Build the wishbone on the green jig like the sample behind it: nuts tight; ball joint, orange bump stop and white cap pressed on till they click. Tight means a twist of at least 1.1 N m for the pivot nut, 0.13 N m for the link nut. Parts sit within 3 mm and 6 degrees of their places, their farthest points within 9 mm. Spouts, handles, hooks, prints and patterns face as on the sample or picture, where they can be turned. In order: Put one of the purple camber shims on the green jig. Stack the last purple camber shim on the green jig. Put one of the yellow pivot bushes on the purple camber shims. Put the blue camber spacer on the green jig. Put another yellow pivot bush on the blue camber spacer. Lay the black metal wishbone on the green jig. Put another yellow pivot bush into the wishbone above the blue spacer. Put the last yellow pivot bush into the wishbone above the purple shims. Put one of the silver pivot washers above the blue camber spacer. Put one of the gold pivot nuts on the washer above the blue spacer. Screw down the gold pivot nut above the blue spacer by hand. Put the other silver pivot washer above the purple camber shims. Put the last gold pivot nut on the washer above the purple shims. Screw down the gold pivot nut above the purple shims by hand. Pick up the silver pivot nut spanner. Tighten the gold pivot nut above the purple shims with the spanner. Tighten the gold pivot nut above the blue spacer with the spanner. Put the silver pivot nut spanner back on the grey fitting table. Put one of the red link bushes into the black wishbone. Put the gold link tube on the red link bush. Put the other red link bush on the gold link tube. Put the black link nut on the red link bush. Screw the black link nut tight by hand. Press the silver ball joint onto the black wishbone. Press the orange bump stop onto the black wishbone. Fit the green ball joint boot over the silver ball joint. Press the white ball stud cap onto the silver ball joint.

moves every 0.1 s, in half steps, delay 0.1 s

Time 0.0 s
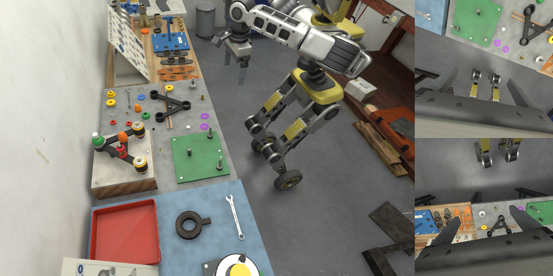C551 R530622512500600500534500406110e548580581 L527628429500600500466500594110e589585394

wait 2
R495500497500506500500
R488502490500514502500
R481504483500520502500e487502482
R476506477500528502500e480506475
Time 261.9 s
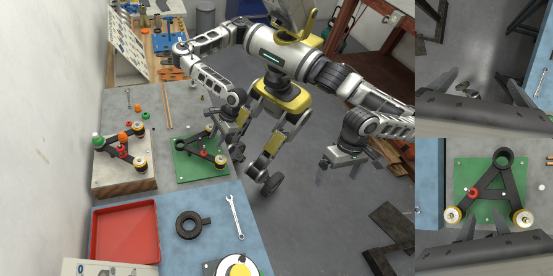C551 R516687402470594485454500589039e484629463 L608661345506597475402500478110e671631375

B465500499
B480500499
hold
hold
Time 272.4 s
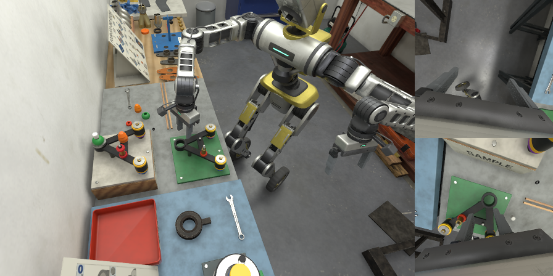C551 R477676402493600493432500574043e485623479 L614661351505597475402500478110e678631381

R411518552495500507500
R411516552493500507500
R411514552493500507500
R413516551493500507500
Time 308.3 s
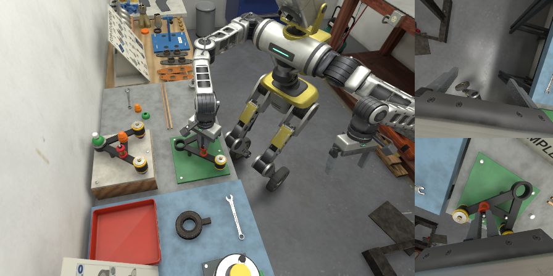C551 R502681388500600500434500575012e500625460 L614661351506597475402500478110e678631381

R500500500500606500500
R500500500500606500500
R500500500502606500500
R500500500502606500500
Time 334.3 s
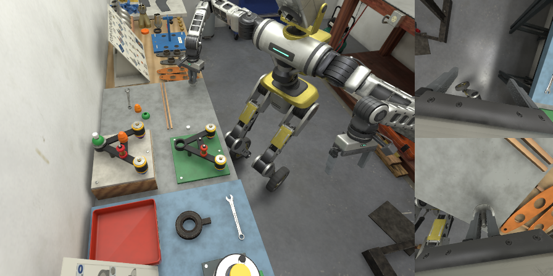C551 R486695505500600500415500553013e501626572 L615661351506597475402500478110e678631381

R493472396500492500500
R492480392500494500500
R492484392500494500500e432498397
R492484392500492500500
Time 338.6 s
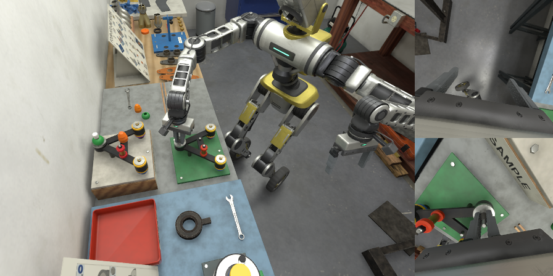C551 R477690400499600499405500531013e490631471 L615661352505597475402500478110e678631381

R500542502
R500544502
R500546502
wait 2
R500546500
hold
R500548500
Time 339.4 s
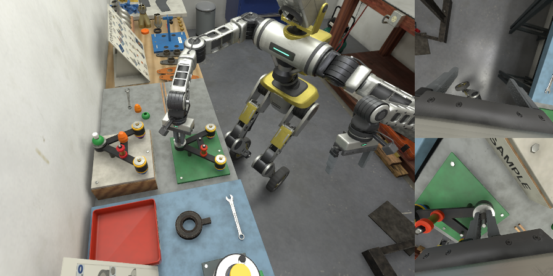C551 R477691400500600499405500531013e490631471 L615660352505597475402500478110e678631381

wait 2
R500526502
R500506502
R500498500
R500494500
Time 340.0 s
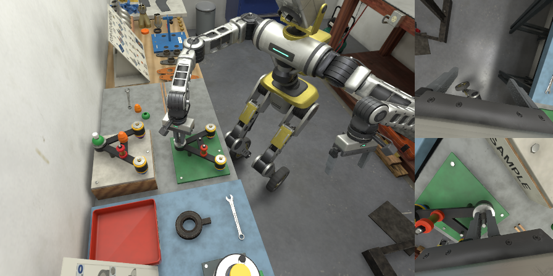C551 R477691400499600499405500530013e490631472 L614661351506597475402500478110e678631381

hold
hold
R500496500502500498511
hold
hold
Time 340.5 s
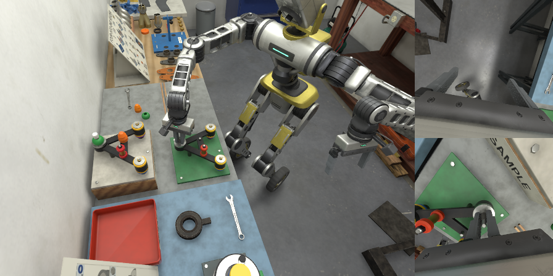C551 R477690400500600499405500531024e490630471 L614660351506597475402500478110e678631381

R502502502
R502502502500498500500
hold
hold
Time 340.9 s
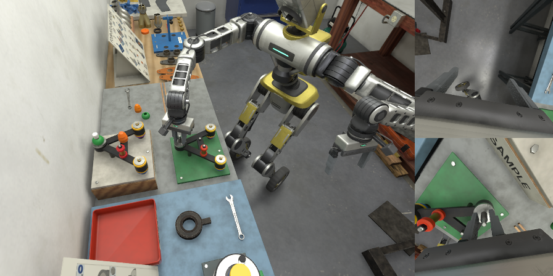C551 R478690400500600499405500530024e490630472 L614660351506597475402500478110e678631381

hold
hold
R500484500
R500464500
R500450500
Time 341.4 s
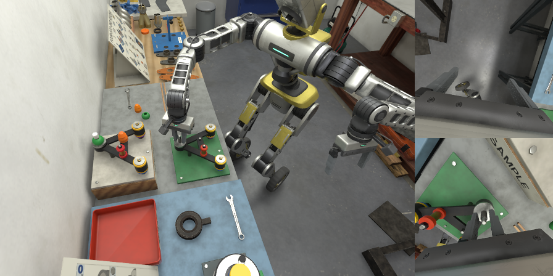C551 R478686400500600499405500530024e490628472 L614661351506597475402500478110e678631381

R495448505500500500525
R472454528500494500500
R448466556500486500500
R434490574500482500500
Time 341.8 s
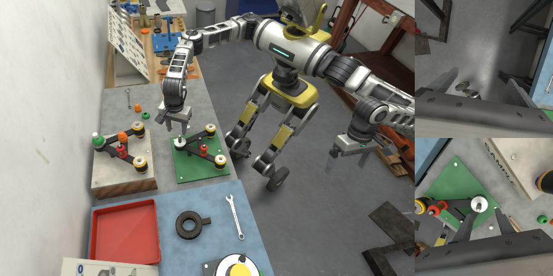C551 R472676407500600499403500525049e486624478 L614661351505597475402500478110e678631381

R429510579502482500500
R429520579502482500500
R429522577500482500500
R429524577500482500500
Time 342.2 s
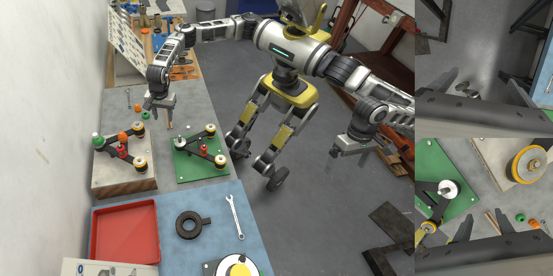C551 R456679424500600500401500511049e479625493 L614661351505597475402500478110e678631381

R429524577500482500500
R429522579500482500500
R429522579500482500500
R427522578500482500500
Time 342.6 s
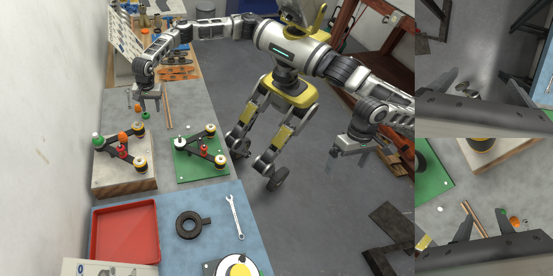C551 R440684442500600500400500497049e476628504 L614661351505597475402500478110e678631381

R429524577500482500500
R431528577500482502500
R434532572502482502500
R448536556502484500500
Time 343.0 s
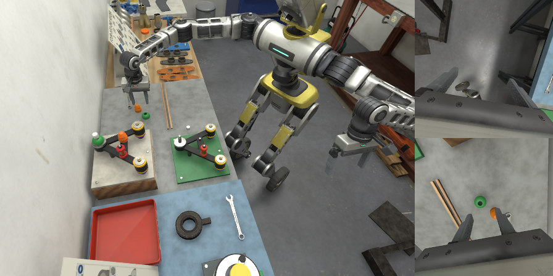C551 R425690458500600500401500484049e476630509 L614661351505597475402500478110e678631381

R465538538500488500500
R483524519
hold
R500500500
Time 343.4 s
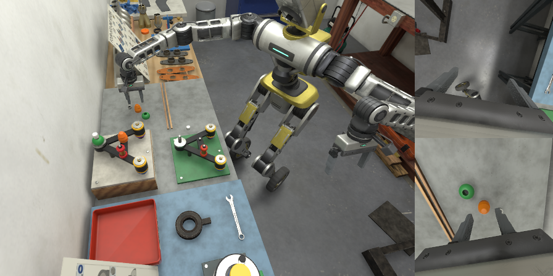C551 R420696463500600500402500479049e476633509 L614661351506597475402500478110e678631381

hold
R500504500
R500520498
R500540498
R500548500
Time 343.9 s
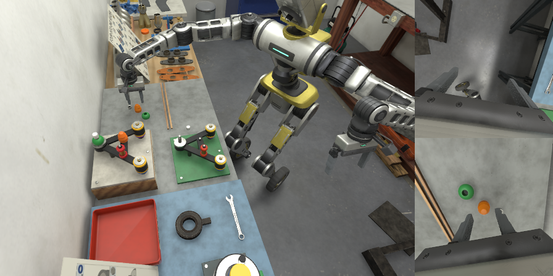C551 R420699463500600500402500479049e476635507 L614661351506597475402500478110e678631381

R500548500500498500500
R500536498
R500524500
R500512500
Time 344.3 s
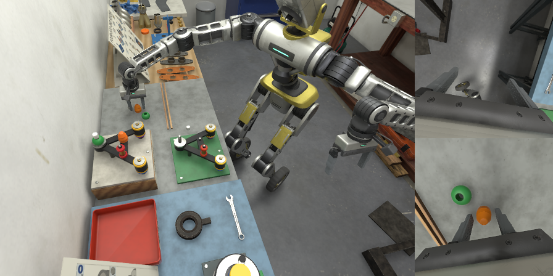C551 R420708463500600500402500478049e477639505 L614661351506597475402500478110e678631381

hold
hold
R500500500500500500460
R500500500500500500460
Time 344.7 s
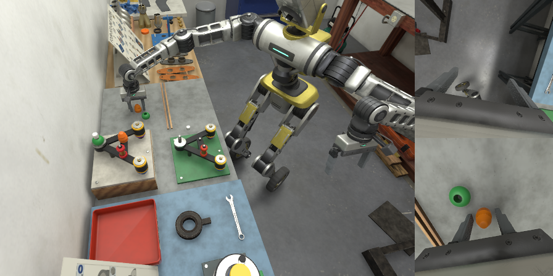C551 R420709463500600500402500478049e477639505 L614661351506597475402500478110e678631381

R500500500500500500460
R500500500500500500490
R500500500500500500490
R500500500500500500490
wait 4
R500482500
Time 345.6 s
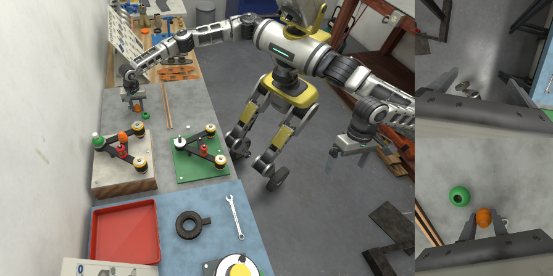C551 R420709463500600500402500478032e477639505 L614661351506597475402500478110e678631381

R505464495
R529450479500504500500
R555448460500508500500e493468531
R573458447500508500500e495470523
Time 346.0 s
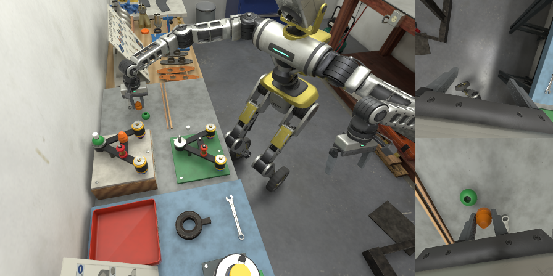C551 R426699459500600500402500481032e476634510 L614661351506597475402500478110e678631381

R582470441500508500500
R586480439500508498500
R586482437500508498500
R586482437500508498500
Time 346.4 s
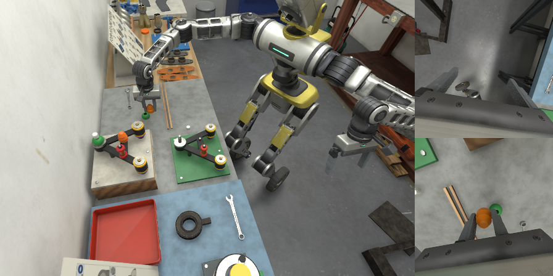C551 R445694445500600500401500487032e476631510 L614661351506597475402500478110e678631381

R586482437500508500500
R586482437500508500500
R586482437500508500500
R584482437500508498500
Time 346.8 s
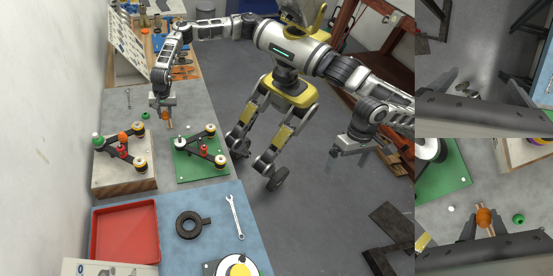C551 R464690431499600500400499493032e477629502 L614661351506597475402500478110e678631381

R584482437500508498500
R586482437500508500500
R586482437500508500500
R584486439500508500500
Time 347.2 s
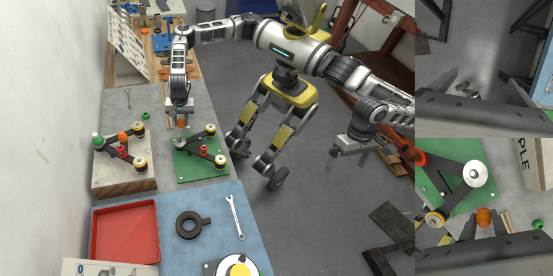C551 R482686418500600500400500499032e480628489 L614661351506597475402500478110e678631381

R580494442500508500500
R566508452500506500500
R547518465498504498500
R525514480
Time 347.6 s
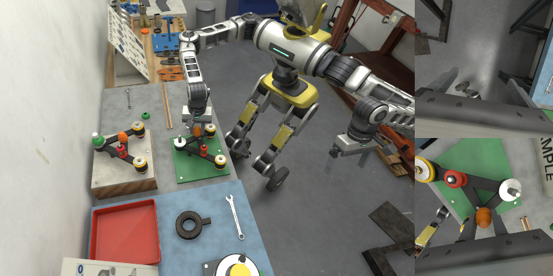C551 R497687407500600500400500504032e486629478 L614661351506597475402500478110e678631381

hold
R500500500500500500500
hold
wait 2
R500510502
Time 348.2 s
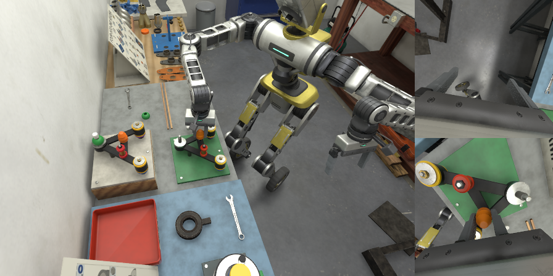C551 R498688406500600500400500504032e486630477 L614661351506597475402500478110e678631381

R500518502
R500518500
R498512500
R500510500
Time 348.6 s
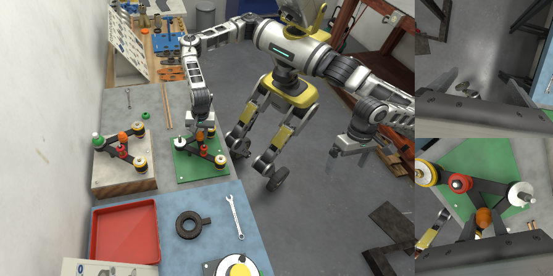C551 R498691406500600500400500504032e486631478 L614661351506597475402500478110e678631381

R500512500
R500512500502500500500
R500510500
R500506500
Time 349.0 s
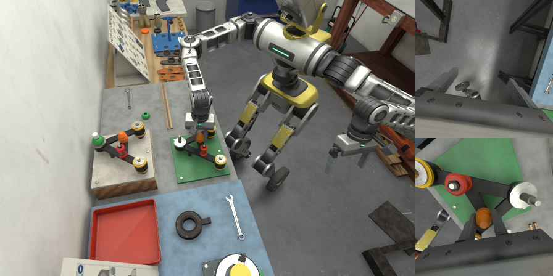C551 R498693406500600500400500504032e487632477 L614661351506597475402500478110e678631381

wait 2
R500510500
R500518502
R500524502
R500530502
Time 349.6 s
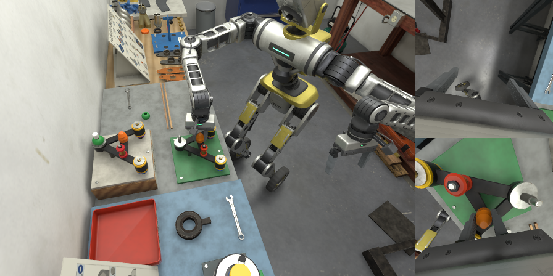C551 R498694406500600500400500504032e487633477 L615660352505597475402500478110e678631381

R500530502
R500532502
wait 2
R500518502
R500506502
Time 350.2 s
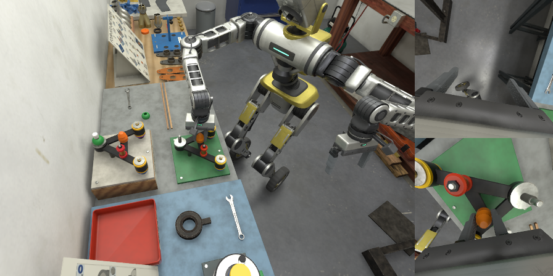C551 R498694406500600500400500504032e487633477 L615661352505597475402500478110e678631381

R500500502
R500496502
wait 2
R500496500502500500512
hold
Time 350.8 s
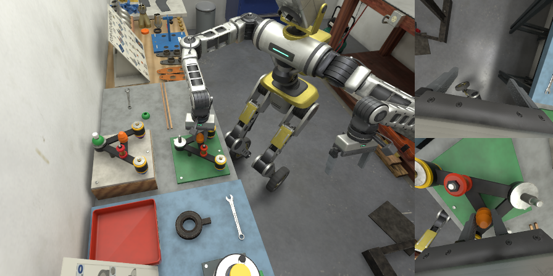C551 R498694406500600500400500504032e487632477 L614661351506597475402500478110e678631381

hold
R500500502500500500500
hold
R500500500
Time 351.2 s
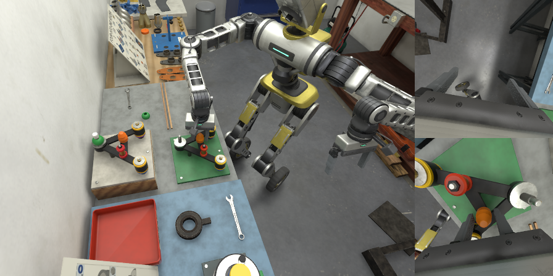C551 R498693406500600500400500504044e486632477 L614661351506597475402500478110e678631381

hold
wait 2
R500484500
R500466500
R500452500
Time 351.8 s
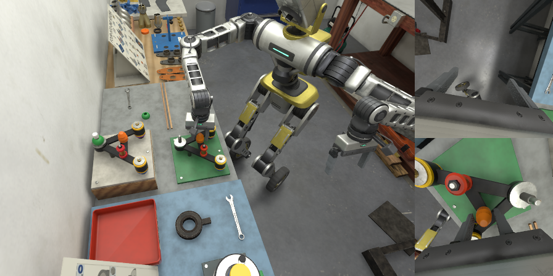C551 R498691406500600500400500504044e486630477 L614661351506597475402500478110e678631381

R494448503500502500511
R469454523500504500500
R440466543500506500500
R421488554500508500500
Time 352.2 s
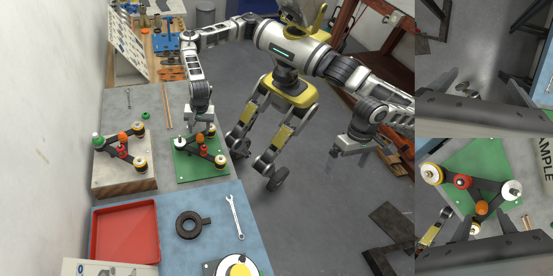C551 R493680410500600500400500506055e483626483 L615661351505597475402500478110e678631381

R417508557500510500500
R418520559500510500500e476500558
R416524559500508500500
R416524559500508500500
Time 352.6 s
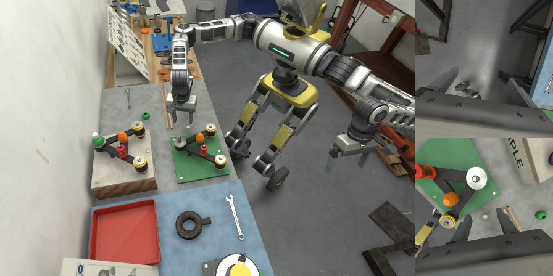C551 R475682422500600500401500513055e478626496 L614661351506597475402500478110e678631381

R417526557500510500500
R417524557500510500500
R416524559500508500500
R416524559500508502500
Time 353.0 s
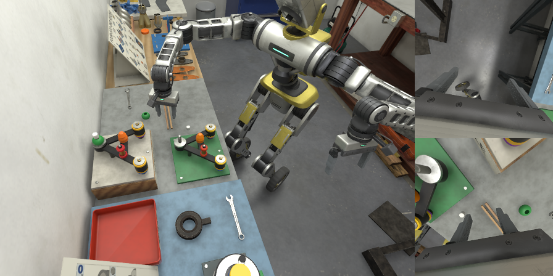C551 R457688435501600500402501520055e476629506 L614661351505597475402500478110e678631381

R417526557500510502500
R421530556500510500500
R425534554500508500500
R441538541500508500500
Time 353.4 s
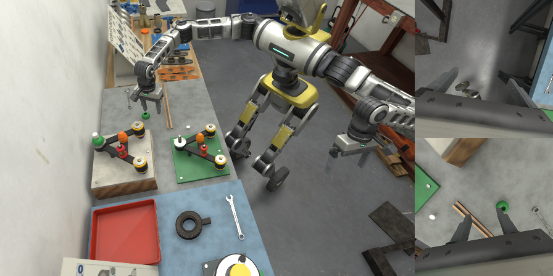C551 R439694448500600500404501527055e476632509 L614661351505597475402500478110e678631381

R459538526500506502500
R480524513
hold
hold
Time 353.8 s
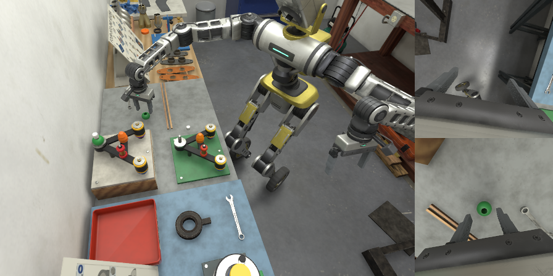C551 R431700453500600500405500530055e476634509 L614661351506597475402500478110e678631381

hold
R500522500
R500544500
R502546500
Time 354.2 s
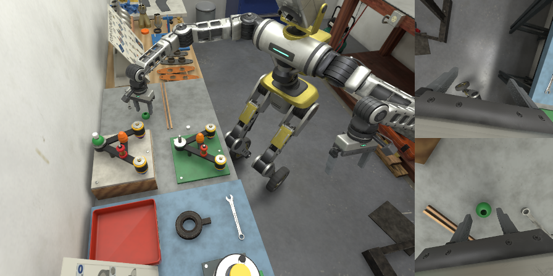C551 R431705453500600500405500530055e477636508 L614661351506597475402500478110e678631381

R500530498
R500516498
hold
hold
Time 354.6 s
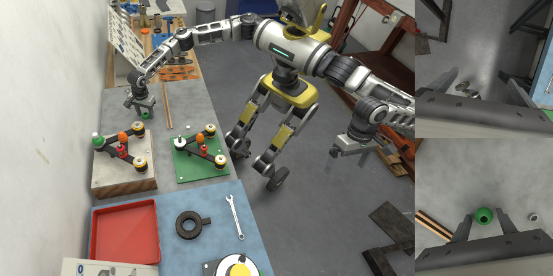C551 R431709453500600500405500530055e477638507 L614661351506597475402500478110e678631381

R500500502500500500460
R500500502502500500460
R500500500502500500460
hold
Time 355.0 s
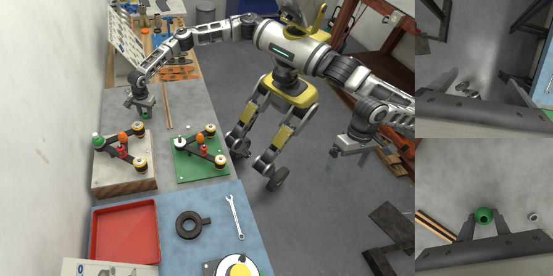C551 R431709453500600501405500530039e477638506 L614661351506597475402500478110e678631381

hold
hold
R500482500
R503462495
R521444475
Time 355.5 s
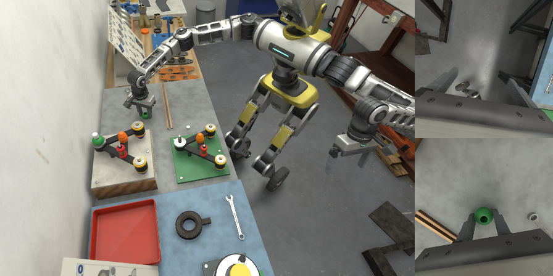C551 R431706453500600501405499530039e477636507 L614661351506597475402500478110e678631381

R544438453
R557440437
R562450428
R566456426
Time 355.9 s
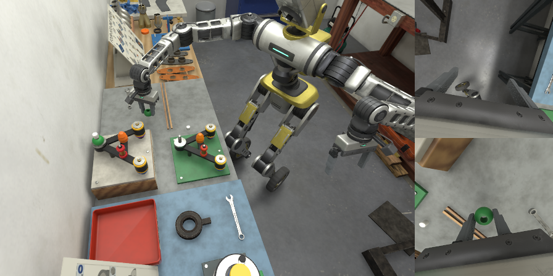C551 R441694442499600501405499530039e477631503 L614661351506597475402500478110e678631381

R568458425
R566458424
R566460424
R566460424
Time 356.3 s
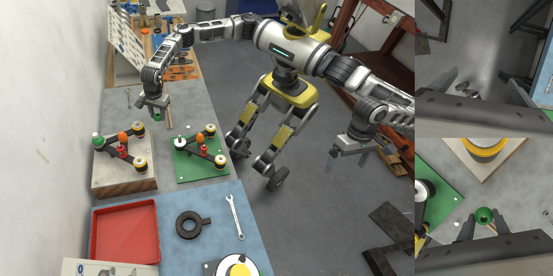C551 R456684425500600501405499530039e479627492 L614661351506597475402500478110e678631381

R566460426
R566466426
R566474426
R555494437
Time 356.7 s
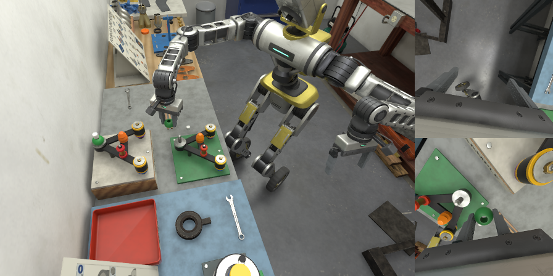C551 R470677409500600501405500530039e486624477 L614661351506597475402500478110e678631381

R540512454
R521514477
hold
hold
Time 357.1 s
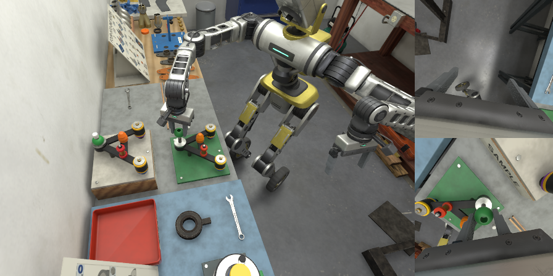C551 R478678400500600501405499530039e490625471 L614661351506597475402500478110e678631381

hold
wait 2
R498500500
hold
hold
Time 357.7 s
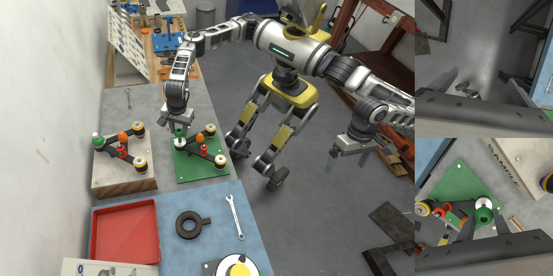C551 R477678400500600501405500530039e490625471 L614661351506597475402500478110e678631381

R500500500
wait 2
R500508500
R500516500
R500520500
R500520500
